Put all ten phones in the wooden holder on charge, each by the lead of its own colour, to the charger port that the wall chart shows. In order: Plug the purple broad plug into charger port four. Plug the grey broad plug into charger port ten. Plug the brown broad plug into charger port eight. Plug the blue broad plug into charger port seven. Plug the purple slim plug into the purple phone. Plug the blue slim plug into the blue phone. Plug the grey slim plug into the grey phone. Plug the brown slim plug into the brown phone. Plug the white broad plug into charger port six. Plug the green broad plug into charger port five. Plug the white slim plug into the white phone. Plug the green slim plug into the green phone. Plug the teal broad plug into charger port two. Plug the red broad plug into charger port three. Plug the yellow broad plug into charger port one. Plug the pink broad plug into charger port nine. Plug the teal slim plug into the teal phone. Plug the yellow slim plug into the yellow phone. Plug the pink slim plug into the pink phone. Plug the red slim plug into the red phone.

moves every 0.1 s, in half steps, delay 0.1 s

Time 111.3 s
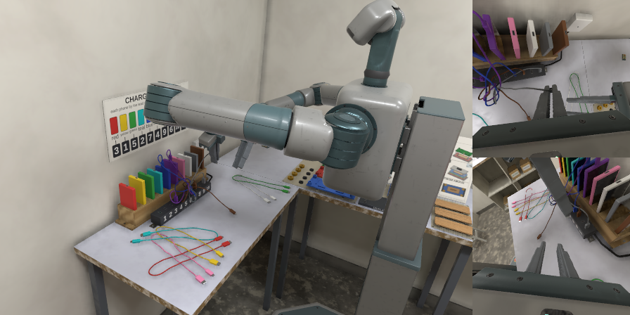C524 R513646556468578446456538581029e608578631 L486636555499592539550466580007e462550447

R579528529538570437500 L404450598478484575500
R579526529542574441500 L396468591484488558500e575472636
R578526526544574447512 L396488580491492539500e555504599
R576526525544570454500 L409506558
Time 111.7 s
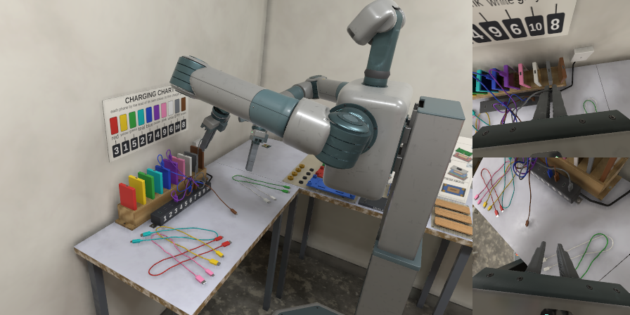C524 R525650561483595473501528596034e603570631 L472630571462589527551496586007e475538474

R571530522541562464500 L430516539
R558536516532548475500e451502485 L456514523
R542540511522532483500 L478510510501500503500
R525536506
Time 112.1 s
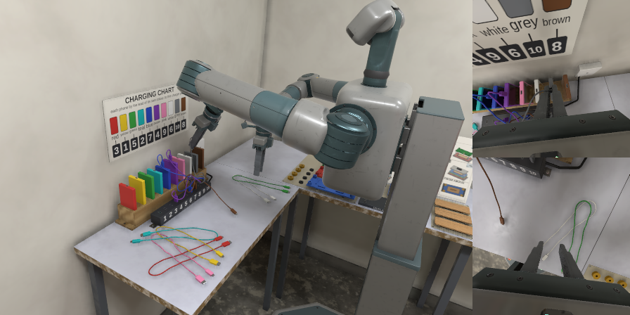C524 R536657565497600497537504593041e592569629 L460632578456586525550500587007e478542482

R513530501 L500500500
hold
hold
hold
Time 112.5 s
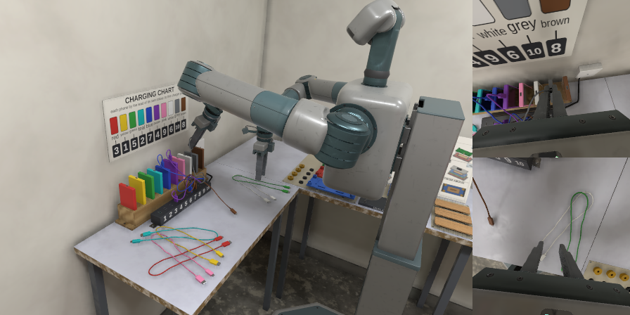C524 R538660566499600499540501592041e591570628 L460632578456586525550500587007e479542482

hold
hold
L499510497
L498520496
L498522496
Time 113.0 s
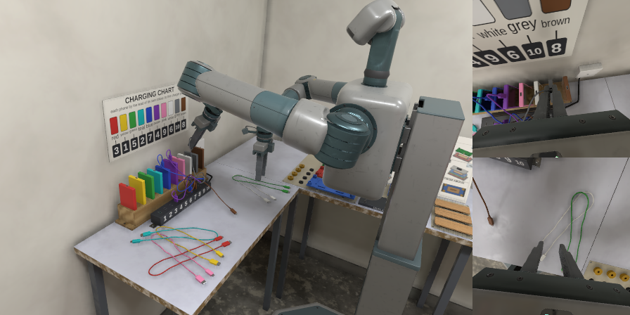C524 R538661565499600499540501592041e591571628 L460633578456586525550500587007e479542482

L498516496
L502508497
hold
L506504494
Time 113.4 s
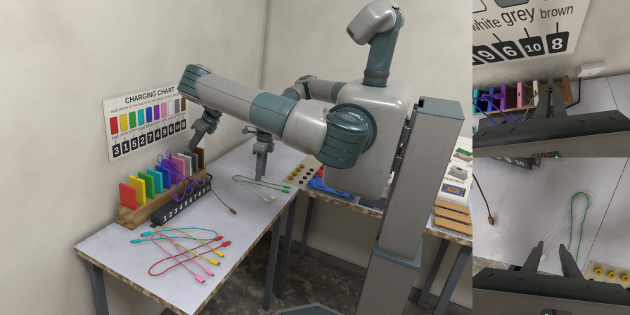C524 R538661565499600499540501592041e591571628 L460636578456586525550500587007e478544483

L505504491
L505504491498500496500
L506504494495500490500
L502504497488500481500
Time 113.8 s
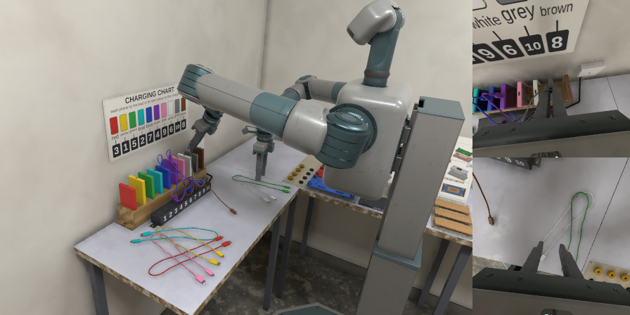C524 R538661565499600499540501592041e591571628 L460636578455586526550500587007e478544483

L498506499484500472500
L498508499484500472500
L498508499488500477500
L501508498
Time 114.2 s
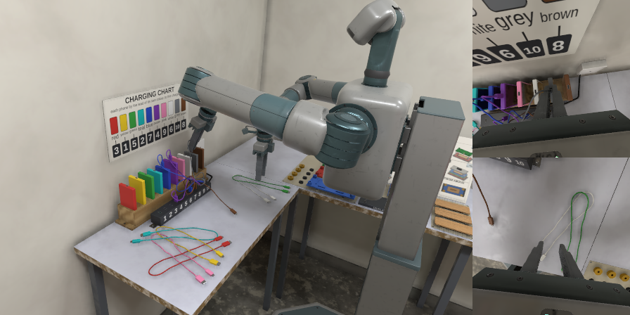C524 R538661565499600499540501592041e591571628 L460636578466592519550500587007e479547484

hold
hold
hold
hold
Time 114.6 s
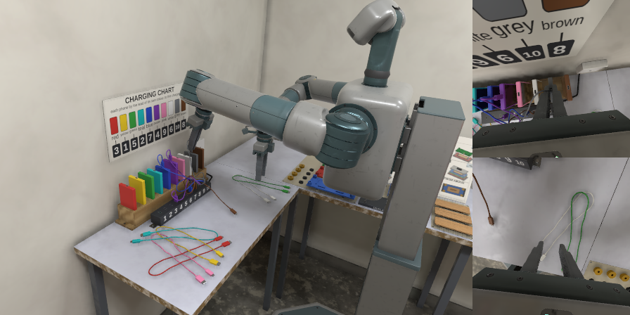C524 R538661565499600499540501592041e591571628 L459636578471594517550500587007e479548485

L502514497
L500520496
L500526496498500499500
L500528496
L502526497
L500520496
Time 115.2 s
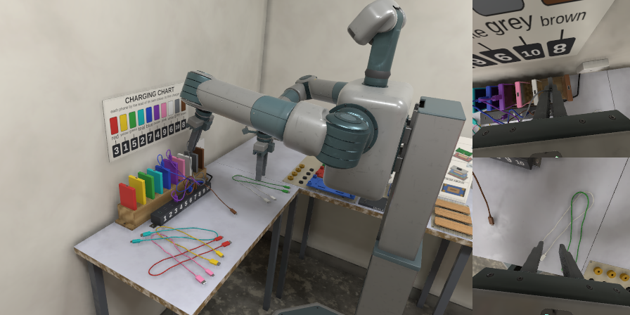C524 R538660565499600499540501592041e591571628 L459637578471594517550500587007e479549485

L500512496
L500504496
L500502496
hold
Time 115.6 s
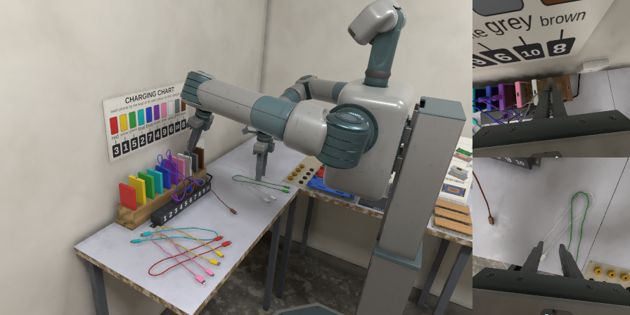C524 R538661565499600499540501592041e591571628 L459637578471594517550500587007e479549485

hold
L502502497
hold
hold
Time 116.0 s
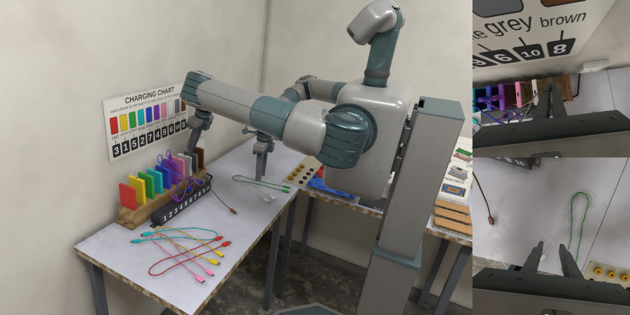C524 R538661565499600499540501592041e591571628 L459637578471594516550500587007e479549485

R501498498502500501488 L502502497500500500511
hold
hold
hold
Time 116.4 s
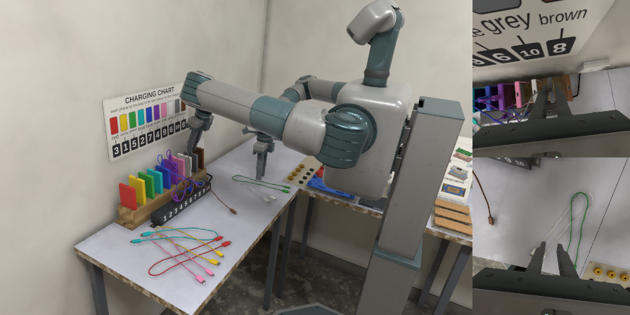C524 R538661566499600500540500592029e591571628 L459638578471594516550500587018e479550485

L503490495
L506480494
L513464489
L524444484
